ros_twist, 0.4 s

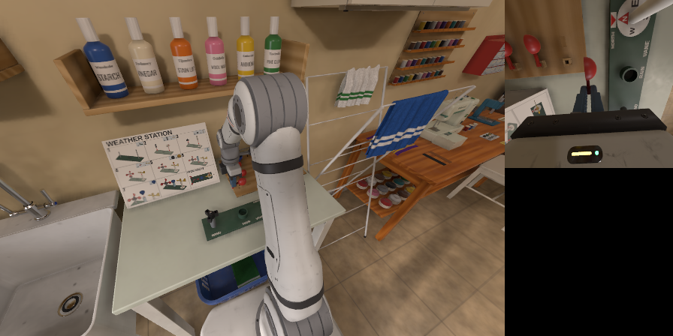R 547 -2 105, 0 0 -100, -100 -5 0, 7. Base. Camera 3 120 660, 71 -27 -65, -36 -93 0

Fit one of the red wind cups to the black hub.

twist: {linear: {x: -0.183, y: 0.162, z: 0.060}, angular: {x: -0.03, y: 0.00, z: -0.01}}
gripper: {position: 0.000}
cmd_vel: {linear: {x: 0.000, y: 0.000}, angular: {z: 0.000}}
